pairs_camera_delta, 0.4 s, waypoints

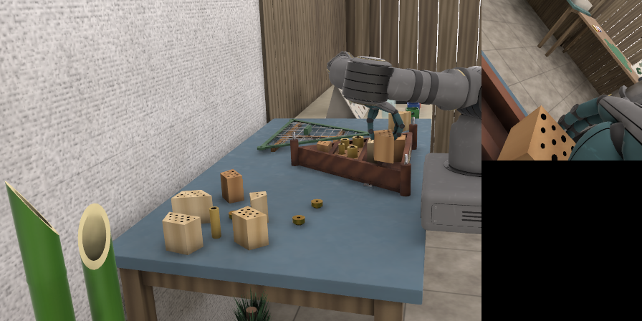R 381 -67 1350, 7 96 29, 98 -1 -20, 42, tips 13 11 105, 20 65 105, 5 65 105. Base. Camera 491, -8 -96 -28

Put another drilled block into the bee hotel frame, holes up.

position x=+24 y=+2 z=+7 rotation rx=+0.9 ry=+9.2 rz=+2.3 grip=-15 thumb thumb_x=+2 thumb_y=+23 thumb_z=-4 index index_x=-1 index_y=-12 index_z=-2 middle middle_x=+0 middle_y=-10 middle_z=-2 | base forward=+0 left=+0 turn_left=+0.0
